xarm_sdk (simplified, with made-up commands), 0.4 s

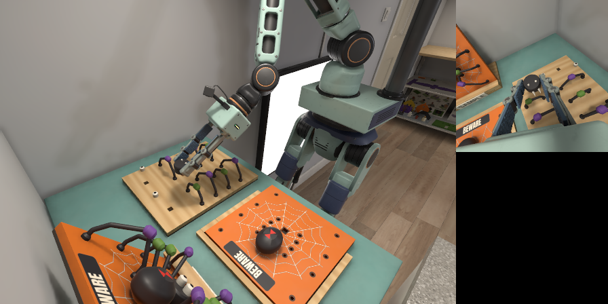R 636 -16 115, 76 -13 -64, -17 -99 0, 40. Camera 848 439 486, -50 -66 -57, -80 60 2
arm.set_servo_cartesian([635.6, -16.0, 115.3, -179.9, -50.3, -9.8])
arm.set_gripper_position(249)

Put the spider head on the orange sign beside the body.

arm.set_servo_cartesian([576.3, 86.6, 114.3, -179.9, -50.0, -9.7])
arm.set_gripper_position(208)
